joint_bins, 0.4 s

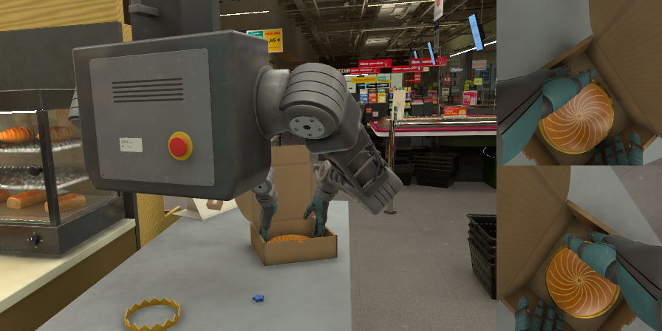R joints 48 15 -52 60 64 -70 78, 606 -13 908, -33 77 -55, 57 -30 -76, 50, tips 69 88 87, 34 146 94, 5 159 94, -23 148 94. L joints 65 23 -95 89 40 -66 -157, 586 15 908, 65 -52 -55, 13 -64 76, 48, tips 69 -87 87, 34 -146 94, 6 -155 101, -23 -151 90. Torso joints 454. Base. Camera -644 -458 1344, 88 43 -17, 44 -90 -4

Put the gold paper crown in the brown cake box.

128 128 128 128 128 128 128 130 128 128 128 128 128 128 128 127 130 128 128 128 128 128 128 128 128 128 128 127 128 128 128 128 128 128 128 128 128 128 130 131 128 128 128 128
